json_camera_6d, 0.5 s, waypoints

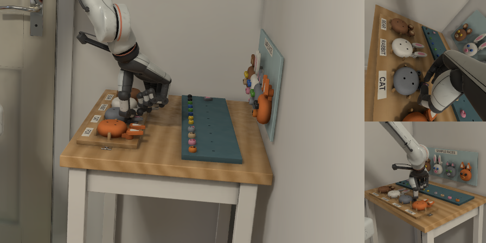R -118 -9 1586, -9 96 28, 62 -17 77, 2, tips 24 49 153, 26 83 155, 9 62 105, -14 57 94, -30 55 85. Base. Camera 460, 8 -96 -28
{"arm": {"position": [-0.118, -0.009, 1.586], "rotation": [-0.780, -0.238, 0.580, 0.620, -0.167, 0.766], "gripper": 0.002, "thumb": [0.024, 0.049, 0.153], "index": [0.026, 0.083, 0.155], "middle": [0.009, 0.062, 0.105], "ring": [-0.014, 0.057, 0.094], "little": [-0.030, 0.055, 0.085]}, "base": [0.000, 0.000, 0.000]}

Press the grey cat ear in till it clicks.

{"arm": {"position": [-0.121, 0.005, 1.588], "rotation": [-0.781, -0.238, 0.578, 0.618, -0.161, 0.769], "gripper": 0.003, "thumb": [0.025, 0.046, 0.155], "index": [0.025, 0.087, 0.157], "middle": [0.009, 0.062, 0.106], "ring": [-0.015, 0.057, 0.093], "little": [-0.030, 0.056, 0.084]}, "base": [0.000, 0.000, 0.000]}
